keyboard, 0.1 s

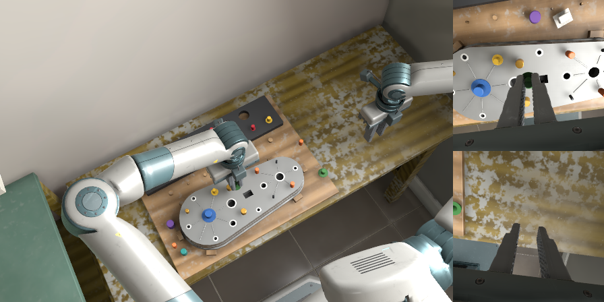R 332 1178 625, 0 100 0, 88 0 48, 28. L -63 1175 484, 0 100 1, 88 0 48, 12. Base. Camera 1292, -7 89 44, 100 8 0

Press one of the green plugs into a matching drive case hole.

L> a2 f3 s6 x11
